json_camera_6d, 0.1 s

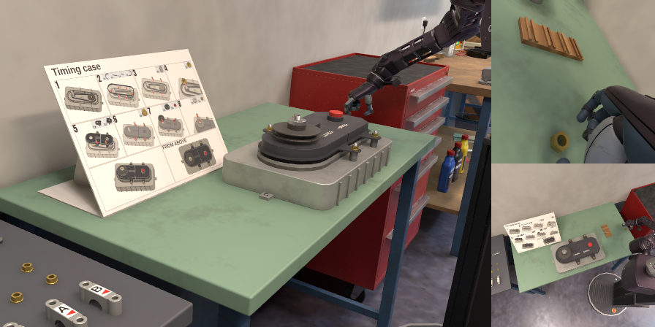R 375 -159 1837, -7 94 33, -97 1 -23, 30, tips 13 10 91, 13 69 92, 5 37 62, -8 34 55, -18 33 50. Base. Camera 455, 7 -94 -33
{"arm": {"position": [0.375, -0.159, 1.837], "rotation": [0.222, 0.337, -0.915, -0.973, 0.011, -0.232], "gripper": 0.030, "thumb": [0.013, 0.010, 0.091], "index": [0.013, 0.069, 0.092], "middle": [0.005, 0.037, 0.062], "ring": [-0.008, 0.034, 0.055], "little": [-0.018, 0.033, 0.050]}, "base": [0.000, 0.000, 0.000]}

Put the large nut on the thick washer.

{"arm": {"position": [0.375, -0.156, 1.838], "rotation": [0.227, 0.337, -0.914, -0.972, 0.013, -0.236], "gripper": 0.030, "thumb": [0.013, 0.010, 0.091], "index": [0.012, 0.069, 0.092], "middle": [0.005, 0.036, 0.061], "ring": [-0.008, 0.034, 0.056], "little": [-0.018, 0.033, 0.049]}, "base": [0.000, 0.000, 0.000]}
